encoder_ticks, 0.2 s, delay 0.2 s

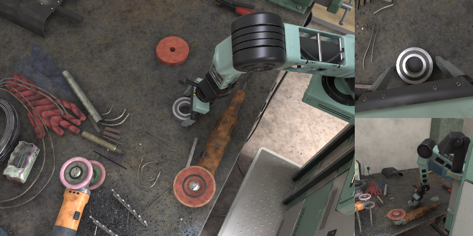R joints -46 56 -25 130 151 33 40, 633 59 26, 40 18 -90, 41 -91 0, 110. Torso joints 819. Camera 403 562 1096, 20 -38 -90, -88 -48 1
1526,2681,1766,3526,3768,2421,2501,110,819

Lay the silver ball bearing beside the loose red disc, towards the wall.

1527,2693,1768,3518,3773,2425,2501,110,819
